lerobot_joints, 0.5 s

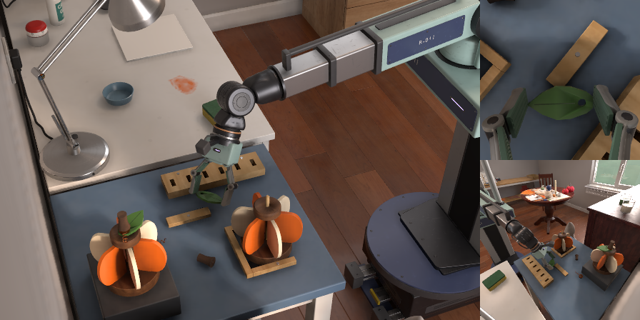R joints -6 85 96 99 23 -58 138, 794 152 36, 42 37 -83, 65 -76 -1, 71. Torso joints 615. Base. Camera 1128 1289 1217, -25 -70 -67, -94 34 -1
{"j1.pos": -5.9, "j2.pos": 84.7, "j3.pos": 96.2, "j4.pos": 98.7, "j5.pos": 22.8, "j6.pos": -58.1, "j7.pos": 138.1, "grip.pos": 74, "t1.pos": 614.9, "forward.pos": 0.0, "left.pos": 0.0, "turn_left.pos": 0.0}

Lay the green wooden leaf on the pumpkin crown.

{"j1.pos": -6.5, "j2.pos": 89.5, "j3.pos": 110.7, "j4.pos": 113.2, "j5.pos": 25.7, "j6.pos": -74.4, "j7.pos": 119.7, "grip.pos": 64, "t1.pos": 614.9, "forward.pos": -0.1, "left.pos": 0.0, "turn_left.pos": 0.0}
